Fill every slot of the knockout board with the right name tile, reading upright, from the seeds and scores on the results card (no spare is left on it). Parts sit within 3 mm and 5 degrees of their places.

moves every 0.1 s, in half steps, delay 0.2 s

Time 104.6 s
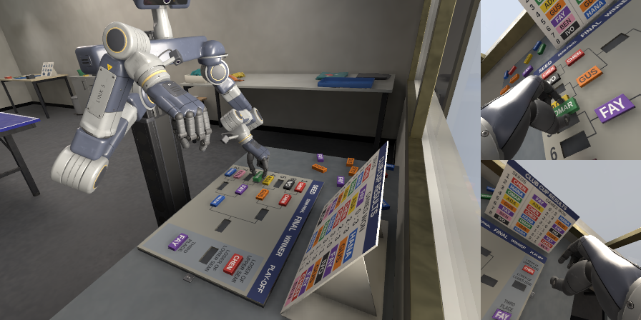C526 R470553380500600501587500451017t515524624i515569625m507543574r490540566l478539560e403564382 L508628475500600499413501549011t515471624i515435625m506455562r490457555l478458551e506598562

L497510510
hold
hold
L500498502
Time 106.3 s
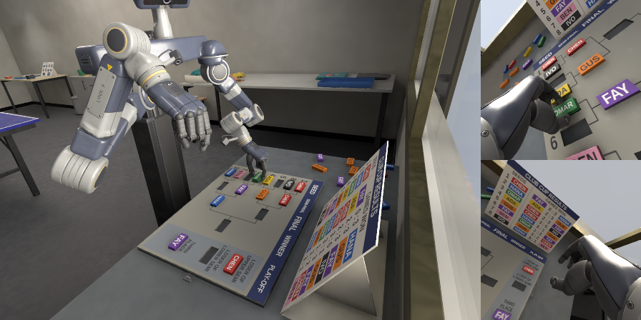C526 R470553380500600500587500451017t515524624i515569625m507543574r490540566l478539560e403564382 L508632480500600500413500548011t515471624i515435625m506455562r490457555l478458551e507595567

L498502502t500502500i500498500
Lt500503500i500498500
Lt500502500
Li500498500
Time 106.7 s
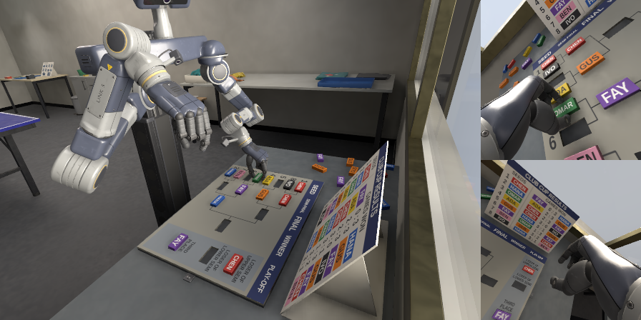C526 R470553380500600500587500451017t515524624i515569625m507543574r490540566l478539560e403564382 L508633480500600500413500548014t515473624i515433625m506455562r490457555l478458551e508595567

L500496502
L500484502
L502472502t500504500i500496500m500501504r500501502l500501502
L518472501500502500500t500513500i500488500m500501506r500502506l500501503
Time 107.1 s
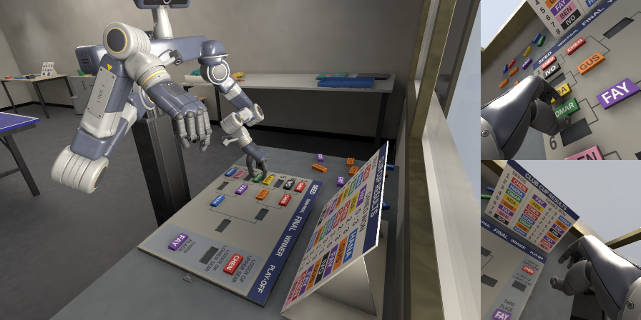C526 R470553380500600500587500451017t515524624i515569625m507543574r490540566l478539560e403564382 L508632480500600500413500548016t515474624i515431625m506455562r490457555l478458551e508595567

L540478501500506498500t500519500i500482500m500500506r500501504l501503504
L564488504500512500500m500500506r500503504l501501505
L585496507500516500500t500509500m500501505r500502504
L601500514500524500500m500501504l500499503
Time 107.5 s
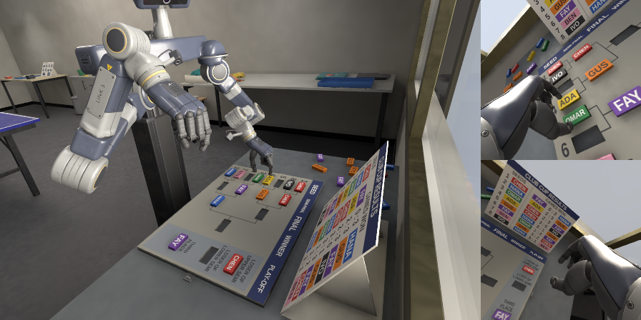C526 R470553380500600500587500451017t515524624i515569625m507543574r490540566l478539560e403564382 L514627480500600500414500551038t515489624i515416626m506455569r490459560l478461555e509594568

L610500521498530500500r500500502l500500502
L610500531498534500500r500500502
L605500541500538500500m500500501
L597498548498542500500r500499501
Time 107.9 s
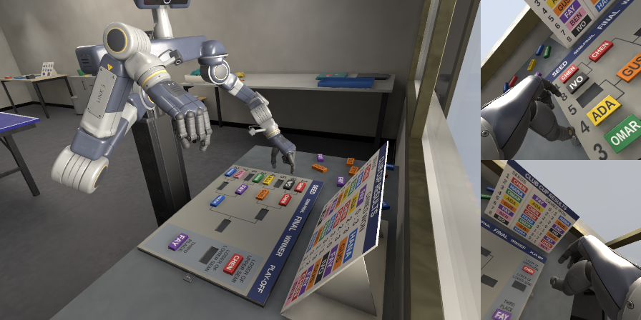C526 R471553380500600500587500451017t515524624i515569625m507543574r490540566l478539560e403564382 L537627483499600501426499567046t515495624i515412625m506457574r490461564l478460559e515583578

L590498552498544500500r500499501
L578498555498542500500
L566498556498540500500
L558498556500540498500
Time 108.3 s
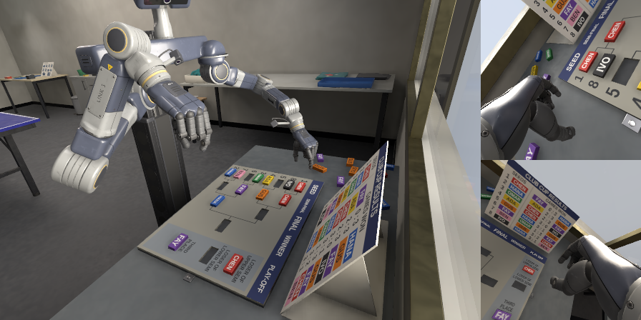C526 R471553380500600500587500451017t515524624i515569625m507543574r490540566l478539560e403564382 L556627491499600501448499585046t515495624i515412625m506457574r490460566l478461559e521563588

L556498561500544498500
L555500569500548500500e491544489
L549502569498550502500
L540508566498546500500
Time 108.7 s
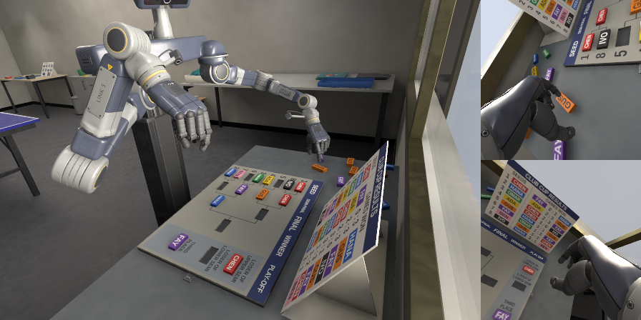C526 R470553380500600500587500451017t515524624i515569625m507543574r490540566l478539560e403564382 L572626506500600501480499598046t515495624i515412625m506457574r490460566l478461559e522558590

L532510554500538498500
L521512539500528500500
L512510523500516500500
hold
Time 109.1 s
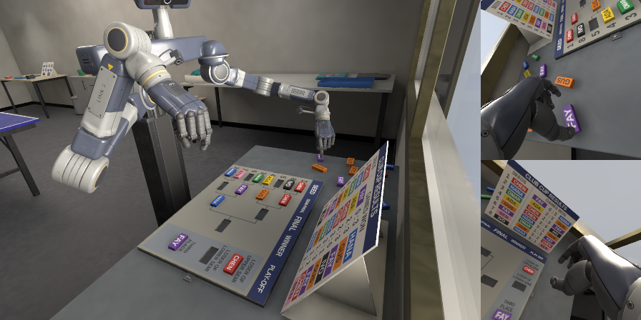C526 R471553380500600500587500451017t515524624i515569625m507543574r490540566l478539560e403564382 L581628519500600500512500599046t515495624i515412625m506457574r490460566l478461559e523564586

L500500504
hold
hold
L500514500502500498500
L500528500t500499500i500501500e503504492
